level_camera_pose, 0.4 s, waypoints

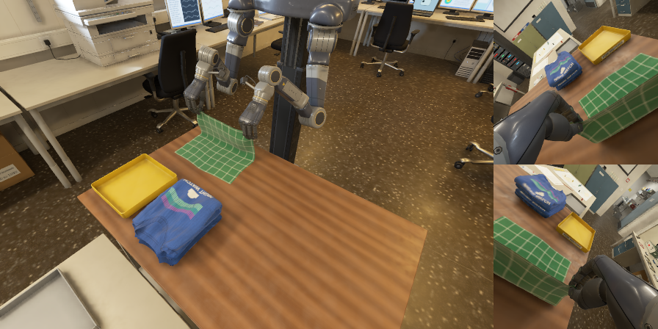R -214 567 969, 2 100 3, -63 3 -78, 0, tips 15 40 124, 21 53 125, 5 51 125, -13 47 122, -28 49 110. L 9 568 791, 2 100 3, 63 -4 78, 0, tips 14 -41 125, 20 -50 125, 3 -49 126, -13 -47 122, -28 -49 109. Base. Camera 1514, 1 68 73, 100 -1 0
R447642492502600503437503422000t500500500i500500500m500500500r500500500l500500500 L502642448502600503563496578000t500500500i500500500m500500500r500500500l500500500 B500500500

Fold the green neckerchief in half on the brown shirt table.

R443644488508599511438513423000t502516494i499491496m500495497 L498644443509599511562486577000t503479492i500511495m501504498l500499500 B501501500
